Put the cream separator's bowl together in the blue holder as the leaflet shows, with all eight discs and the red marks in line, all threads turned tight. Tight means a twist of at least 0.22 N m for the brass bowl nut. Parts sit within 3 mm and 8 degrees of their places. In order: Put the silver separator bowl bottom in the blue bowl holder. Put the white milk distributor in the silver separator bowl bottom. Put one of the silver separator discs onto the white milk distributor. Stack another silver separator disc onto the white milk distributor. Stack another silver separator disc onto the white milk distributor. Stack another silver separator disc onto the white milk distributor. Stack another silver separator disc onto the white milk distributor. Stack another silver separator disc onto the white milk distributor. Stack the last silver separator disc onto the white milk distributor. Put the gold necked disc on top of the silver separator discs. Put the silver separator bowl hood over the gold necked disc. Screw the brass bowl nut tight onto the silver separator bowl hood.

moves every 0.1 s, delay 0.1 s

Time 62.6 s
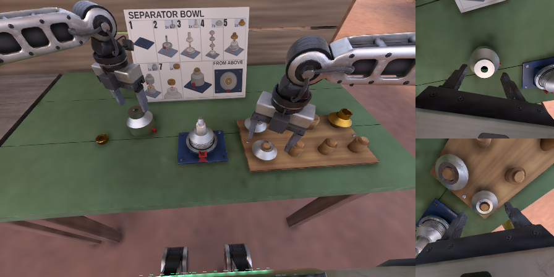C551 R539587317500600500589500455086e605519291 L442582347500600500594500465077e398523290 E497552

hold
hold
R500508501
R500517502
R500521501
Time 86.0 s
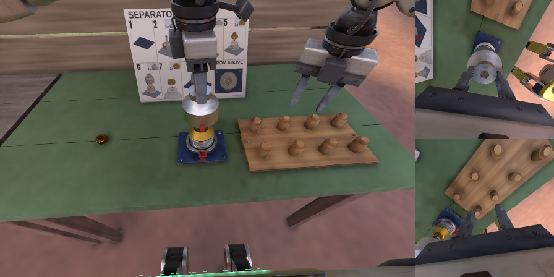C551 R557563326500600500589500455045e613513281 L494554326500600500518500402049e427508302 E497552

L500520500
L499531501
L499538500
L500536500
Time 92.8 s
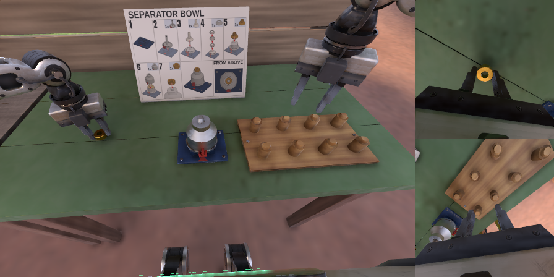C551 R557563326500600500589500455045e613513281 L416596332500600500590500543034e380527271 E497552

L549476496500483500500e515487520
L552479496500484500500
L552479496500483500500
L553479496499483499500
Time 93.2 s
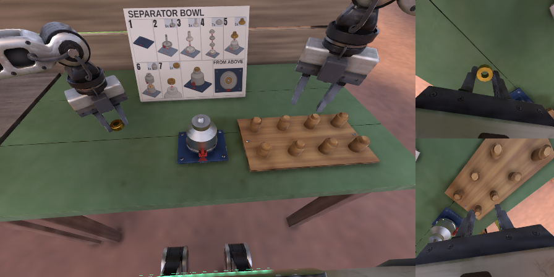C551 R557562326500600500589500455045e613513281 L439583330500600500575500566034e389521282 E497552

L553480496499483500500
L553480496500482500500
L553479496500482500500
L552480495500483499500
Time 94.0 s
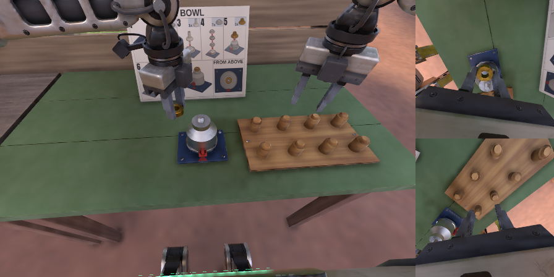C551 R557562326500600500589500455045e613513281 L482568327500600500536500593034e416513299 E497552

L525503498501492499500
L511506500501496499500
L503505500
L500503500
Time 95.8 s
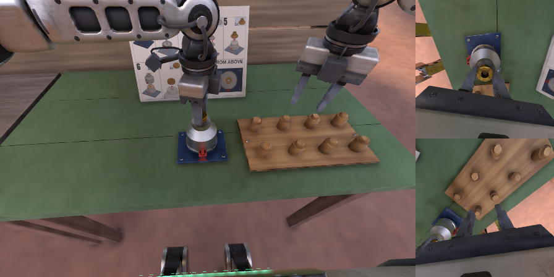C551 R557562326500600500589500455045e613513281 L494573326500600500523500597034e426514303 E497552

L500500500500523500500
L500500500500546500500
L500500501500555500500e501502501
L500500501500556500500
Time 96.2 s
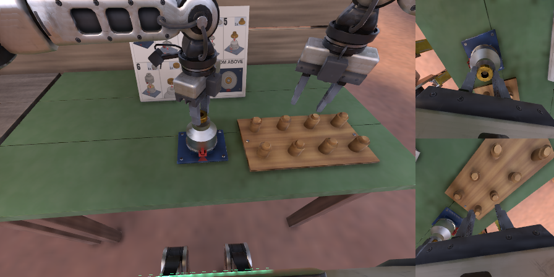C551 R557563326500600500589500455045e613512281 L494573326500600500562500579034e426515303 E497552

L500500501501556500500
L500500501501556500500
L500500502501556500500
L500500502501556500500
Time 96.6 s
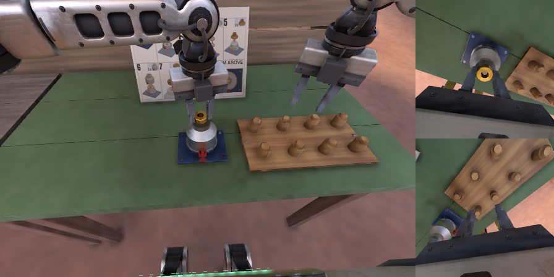C551 R557563326500600500589500455045e613513281 L494573327500600500600500507034e426518303 E497552

L501500502501557500500
L501500502501557500500
L501501501501556500500
L501501501501556499500
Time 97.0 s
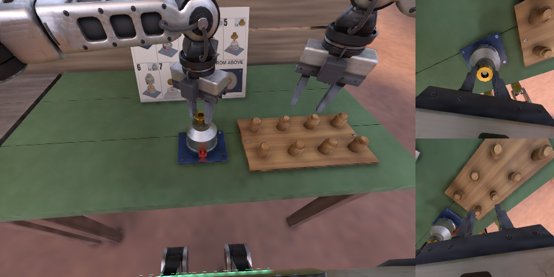C551 R557563326500600500589500455045e613513282 L494573327500600499579500439034e426519304 E497552

L502501501501557499500
L502500501501557499500
L502501501501556499500
L502501501501556499500
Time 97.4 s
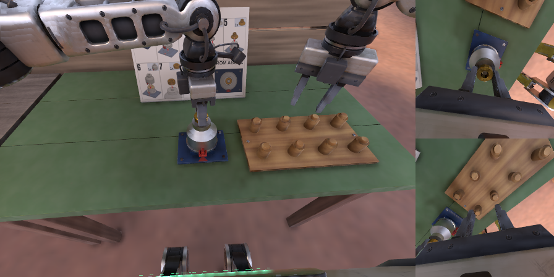C551 R557563326500600500589500455045e613513281 L494573327499600500508500400034e426521304 E497552

L502501501501557499500
L502501500501557499500
L502501500500556499500
L501501500500556499500
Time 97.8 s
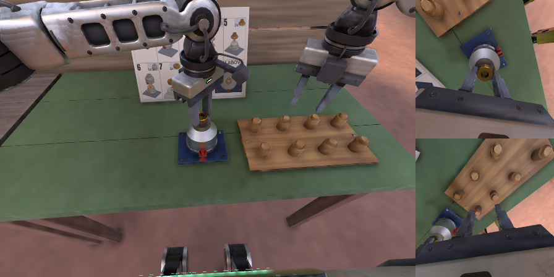C551 R557563326500600500589500455045e613513281 L494573327499600500424499435034e426522304 E497552

L501501500500557499500e500499500
L501501499501557499500
L501500499500556499500
L501500500500556499500
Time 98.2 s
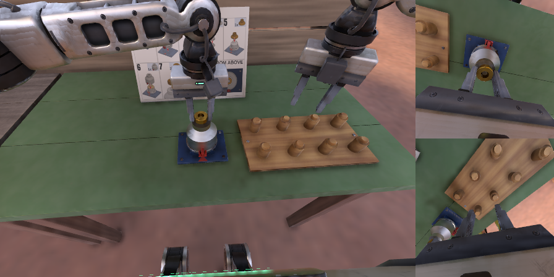C551 R557563326500600500589500455045e613513281 L494573327499600500400499502034e426522304 E497552

L501500500500557500500
L501500499500553500500
L501500499500533499500
L500500500500513499500
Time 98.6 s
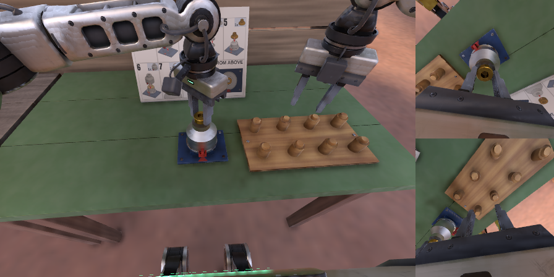C551 R557563326500600500589500455045e613513281 L494574326499600500433499574034e426523304 E497552

hold
hold
L501500500500500500512
hold
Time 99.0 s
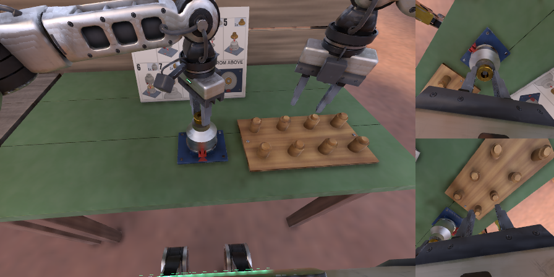C551 R557563326500600500589500455045e613513281 L494574326500600500442500581034e426523304 E497552

hold
L499500500
L499500500500496499500
L500500500500477500500
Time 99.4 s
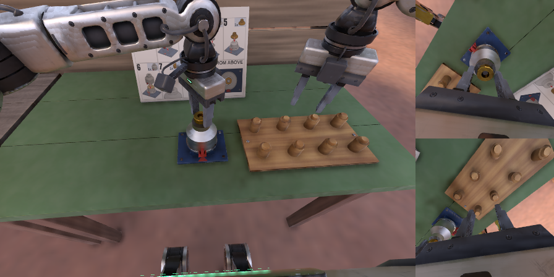C551 R557563326500600500589500455045e613513281 L494574326500600500442500581046e426523304 E497552

L500500500500457500500
L500500500500448500500
L500499501500446500500
L500499501500446500500
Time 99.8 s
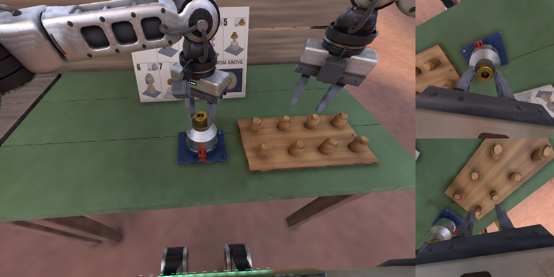C551 R557563326500600500589500455045e613513281 L494574326500600500405500532046e426523304 E497552

L500499500500446500500
L500500500500445500500
L500500500500445500500e501495500
L500500500500446500500
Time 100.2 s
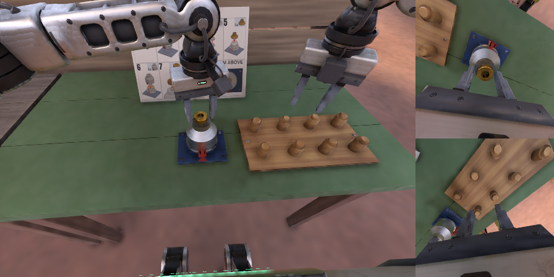C551 R557563326500600500589500455045e613513281 L494573327500600500407500463046e426522304 E497552

L500500500500446500500
L500500500500446500500
L500500500500446500500
L500500500500446500500
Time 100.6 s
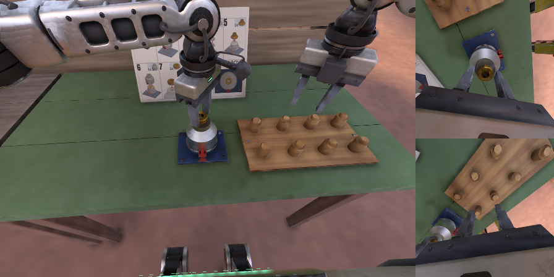C551 R557563326500600500589500455045e613513281 L494573327500600500462500407046e426521304 E497552

L500500500500445500500
L500500500500445500500
L500500500500446500500
L500500500500446500500e499494499
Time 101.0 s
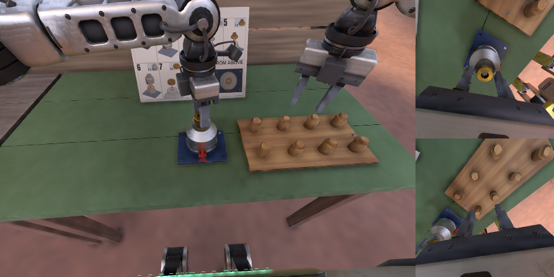C551 R557563326500600500589500455045e613513281 L494573327500600500541500409046e426520304 E497552

L500500500500446500500
L500500500500446500500
L500500500500446500500
L500500500500445500500
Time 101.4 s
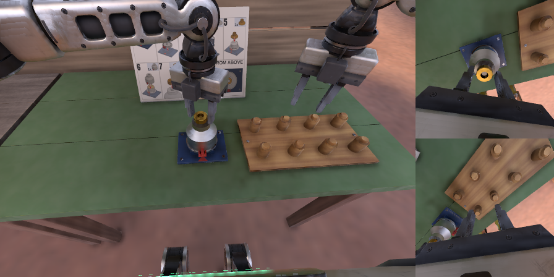C551 R557563326500600500589500455045e613513281 L494573327500600500597500476046e426518303 E497552

L500500500500445500500
L500500500500446500500
L500500500500446500500
L500500500500446500500
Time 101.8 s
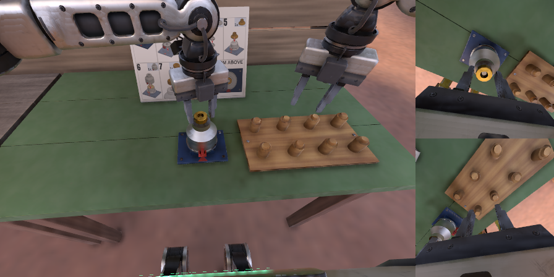C551 R557563326500600500589500455045e613513281 L494573327500600500590500545046e426517303 E497552

L500500500500449500500
L500500500500468500500
hold
L500500500499498500500
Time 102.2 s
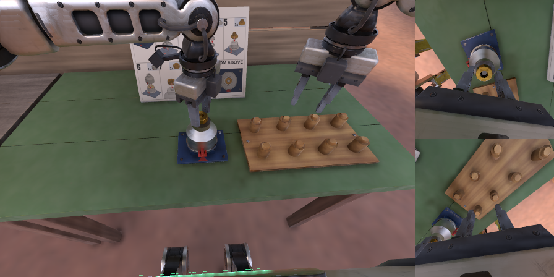C551 R557563326500600500589500455045e613513281 L494573327500600501542499591046e426515303 E497552

hold
hold
L500500499500501500479
hold
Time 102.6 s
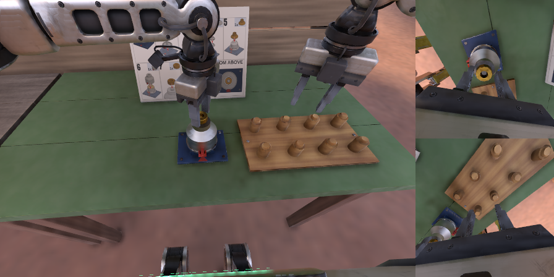C551 R557563326500600500589500455045e613513281 L494573327500600500540500591046e426515303 E497552

L500500500
hold
L500500501500503500500
L500500501500522500500
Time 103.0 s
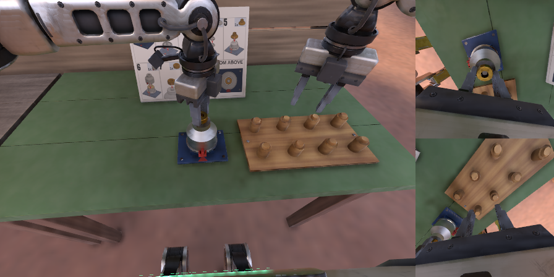C551 R557563326500600500589500455045e613513281 L494573327500600500541500591034e426515303 E497552

L500500500501543500500
L500500500501553500500
L500500501501554500500
L501500501500554500500
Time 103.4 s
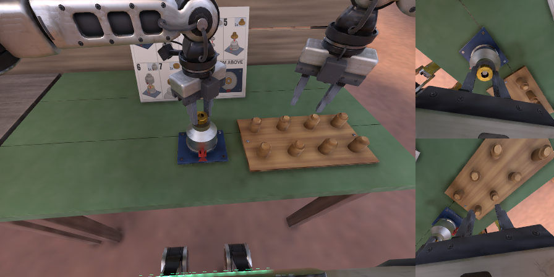C551 R557563326500600500589500455045e613513281 L494573326500600500581500559034e426517303 E497552

L501500501500554500500
L501500501501554500500e500500500
L500500500501555499500
L500500500501555499500
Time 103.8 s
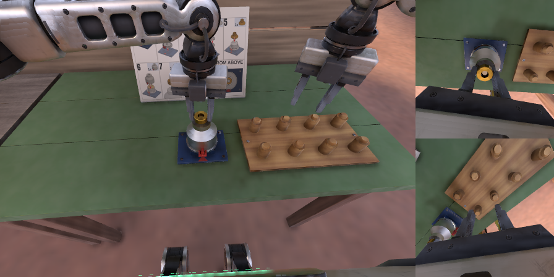C551 R557563326500600500589500455045e613513281 L494573327500600499599500483034e426518304 E497552

L501500501501555500500
L501500501500554500500
L501500501500554499500
L501500501500554499500
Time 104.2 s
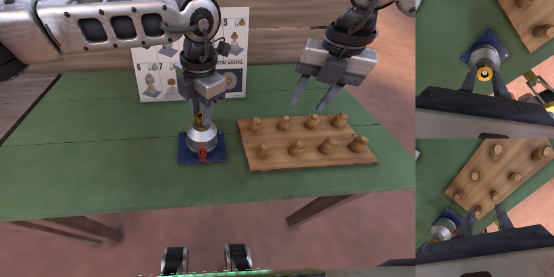C551 R557563326500600500589500455045e613513281 L494573327499600500547500412034e426520304 E497552

L501500500501555499500
L501500500501555499500
L501500500500554499500
L501500501500554500500
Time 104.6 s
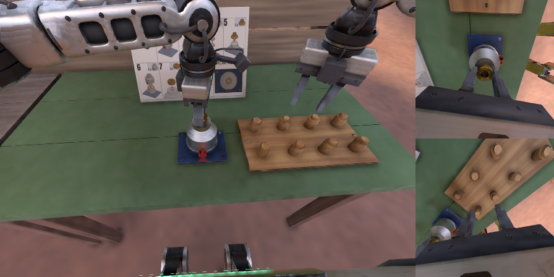C551 R557563326500600500589500455045e613513281 L494574326500600500478500402034e426521304 E497552

L501500500500555500500
L501500500500555499500
L500500500500554499500
L501500500500554499500
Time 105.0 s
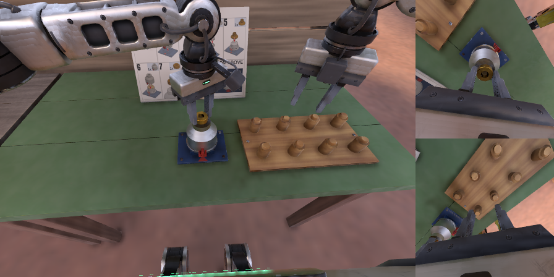C551 R557563326500600500589500455045e613513281 L494574327499600500415499448034e426522304 E497552

L501500500500555500500
L501500500500555500500e501497500
L500500500500554499500
L500500500500554499500
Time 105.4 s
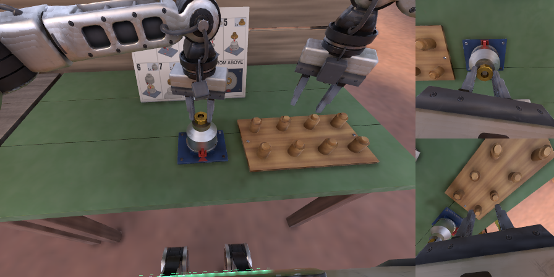C551 R557563326500600500589500455045e613513281 L494574327499600500403499526034e426522304 E497552

L501500500500551500500
L501500500500532500500
L500500500500512500500
hold
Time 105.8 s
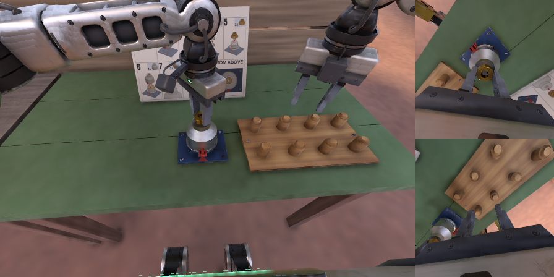C551 R557563326500600500589500455045e613513281 L494573327500600500441500581034e426523304 E497552

hold
L500500501500500500512
hold
hold
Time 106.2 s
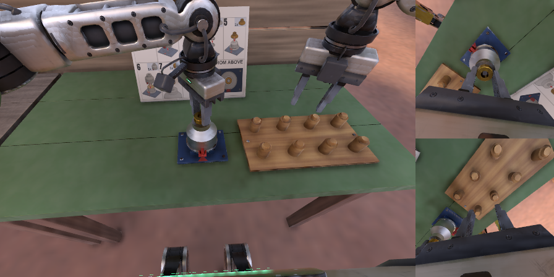C551 R557563326500600500589500455045e613513281 L494573327500600500442500581043e426523304 E497552

hold
L500500499500496500500
L500500499500477500500
L500500500500458500500
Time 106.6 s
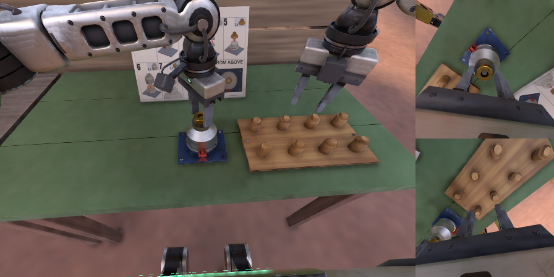C551 R557563326500600500589500455045e613513281 L494573327500600500440500580046e426523304 E497552

L500500501500448500500
L500500500500446500500
L500500500500446500500
L500500500500446500500
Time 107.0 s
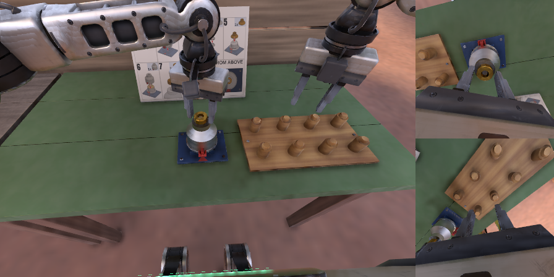C551 R557563326500600500589500455045e613513281 L494573327500600500403500523046e426522304 E497552

L500500500500445500500
L500500500500445500500
L500500500500446500500
L500500500500446500500
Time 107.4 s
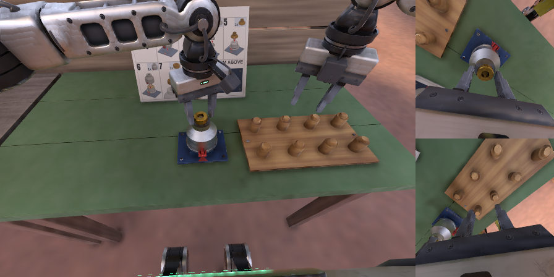C551 R557563326500600500589500455045e613513281 L494573327500600500416500445046e426522304 E497552

L500500500500446500500
L500500500500446500500
L500500500500445500500e498494499
L500500500500445500500
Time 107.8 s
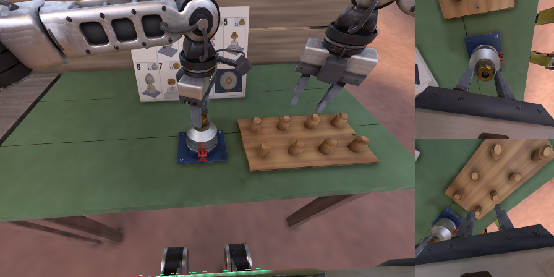C551 R557563326500600500589500455045e613513281 L494573327500600500481500402046e426521304 E497552

L500500500501446500500
L500500500500446500500
L500500500500446500500
L500500500500446500500
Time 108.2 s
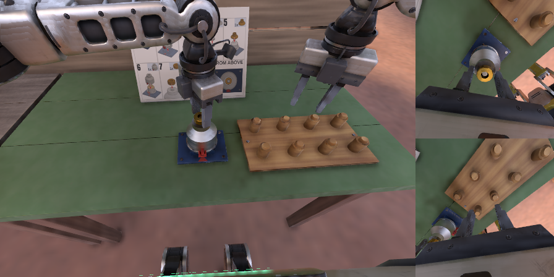C551 R557563326500600500589500455045e613513281 L494574327500600500558500419046e426519304 E497552

L500500499500446500500
L500500500500445500500
L500500500500445500500
L500500500500446500500
